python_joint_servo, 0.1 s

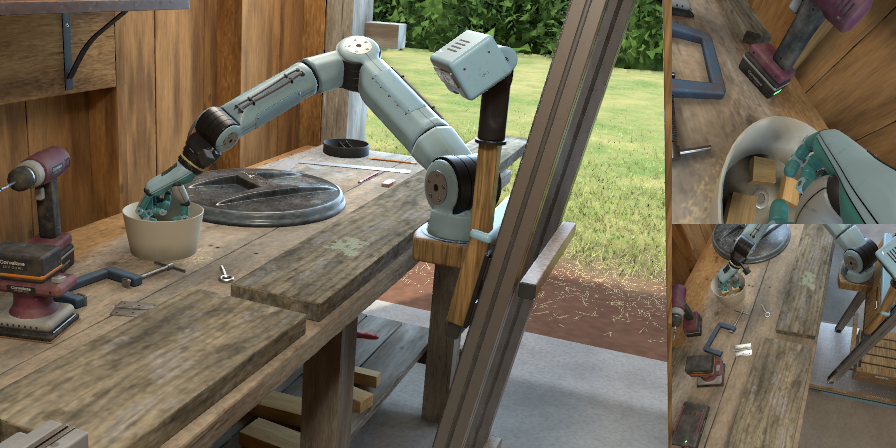R joints 37 61 75 111 -96 39 50, 816 131 57, 0 0 -100, 82 57 0, 15, tips 17 26 107, 17 68 108, 6 43 72, -10 40 63, -22 39 57. Torso joints 596. Camera -190 1524 595, 38 -88 -29, -91 -41 5
arm.servo_j([0.639, 1.063, 1.316, 1.937, -1.671, 0.679, 0.865])
arm.gripper.move(0.015)
arm.move_thumb(0.017, 0.026, 0.107)
arm.move_index(0.017, 0.068, 0.108)
arm.move_middle(0.006, 0.043, 0.072)
arm.move_ring(-0.010, 0.040, 0.063)
arm.move_little(-0.022, 0.039, 0.057)
torso.move(0.596)

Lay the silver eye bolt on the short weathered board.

arm.move_middle(0.006, 0.043, 0.074)
arm.move_ring(-0.010, 0.041, 0.066)
arm.move_little(-0.021, 0.039, 0.059)
